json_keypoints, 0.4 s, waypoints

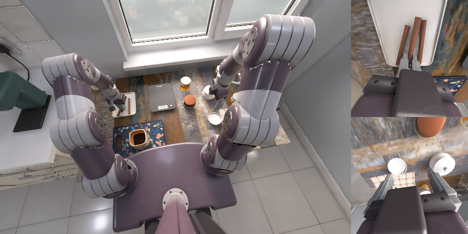R 362 -294 908, 1 0 -100, 100 -1 1, 94. L 478 240 801, 0 -1 -100, -22 -98 1, 11. Base. Camera 4 -12 1504, 44 -8 -89, -18 -98 0
{"right": {"points": [361.7, -293.3, 1028.0, 305.3, -293.4, 907.6, 419.3, -294.4, 908.3]}, "left": {"points": [478.3, 241.2, 920.7, 474.7, 224.8, 800.8, 481.5, 255.5, 800.5]}, "base": [0.0, 0.0, 0.000]}

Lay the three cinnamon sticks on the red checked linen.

{"right": {"points": [362.2, -293.2, 1027.8, 305.9, -293.3, 907.5, 419.9, -294.3, 908.1]}, "left": {"points": [475.8, 241.0, 900.1, 470.8, 219.6, 780.3, 478.2, 260.4, 779.9]}, "base": [0.0, -0.1, 0.000]}
